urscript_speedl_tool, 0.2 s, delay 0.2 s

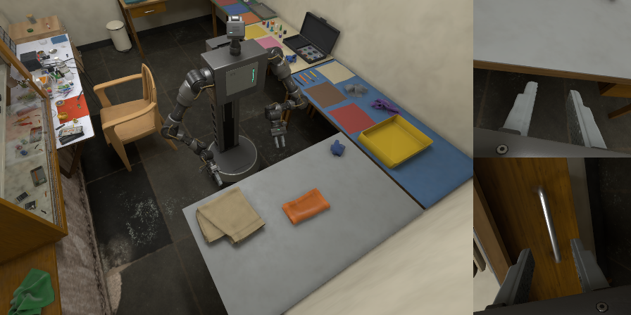R -100 1352 714, 45 37 -81, -18 93 32, 42. L 305 1221 934, 22 58 -79, -94 -9 -32, 34. Base. Camera 2038, 1 83 56, 100 -1 0

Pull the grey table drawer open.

speedl(in_tool([-0.001, -0.003, 0.095, 0.00, 0.00, 0.00]), a=5) # right
rq_move(158) # right
speedl(in_tool([0.000, 0.000, 0.000, 0.00, 0.00, 0.00]), a=5) # left
rq_move(176) # left
set_base([0.000, 0.000, 0.00])
